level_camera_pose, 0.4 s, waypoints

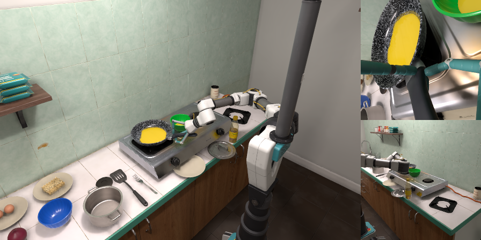R -67 896 1217, -73 63 25, 60 77 -20, 14, tips 0 -13 163, 9 8 165, -7 12 165. Base. Camera 1040, -1 54 84, 100 1 0
R483724554427563525560577480014t500500500i500500500m500500500 B500500500

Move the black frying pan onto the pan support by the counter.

R483719554426562525559579481011t500521488i480483483m516476484
